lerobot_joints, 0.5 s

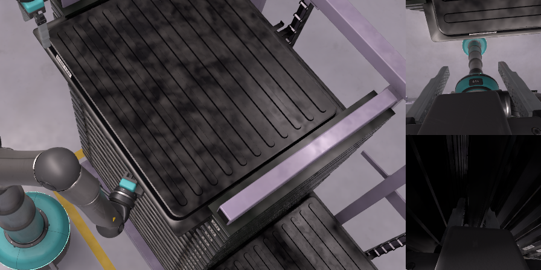R joints 155 31 128 122 94 94 108, 389 -337 1490, 86 50 5, 5 1 -100, 24. L joints 161 4 -117 57 -21 115 -128, 281 -6 1699, 0 0 -100, 0 -100 0, 80. Torso joints 575. Camera 54 -743 2739, 34 26 -90, 79 -60 13
{"right_j1.pos": 154.9, "right_j2.pos": 31.2, "right_j3.pos": 128.4, "right_j4.pos": 121.8, "right_j5.pos": 93.5, "right_j6.pos": 94.1, "right_j7.pos": 108.3, "right_grip.pos": 30, "left_j1.pos": 160.8, "left_j2.pos": 3.6, "left_j3.pos": -116.8, "left_j4.pos": 57.4, "left_j5.pos": -20.7, "left_j6.pos": 115.2, "left_j7.pos": -127.5, "left_grip.pos": 100, "t1.pos": 575.0}

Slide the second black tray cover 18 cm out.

{"right_j1.pos": 159.8, "right_j2.pos": 30.9, "right_j3.pos": 114.1, "right_j4.pos": 129.4, "right_j5.pos": 83.2, "right_j6.pos": 102.0, "right_j7.pos": 103.6, "right_grip.pos": 0, "left_j1.pos": 161.3, "left_j2.pos": 4.0, "left_j3.pos": -116.7, "left_j4.pos": 58.5, "left_j5.pos": -20.5, "left_j6.pos": 114.8, "left_j7.pos": -127.1, "left_grip.pos": 100, "t1.pos": 575.4}
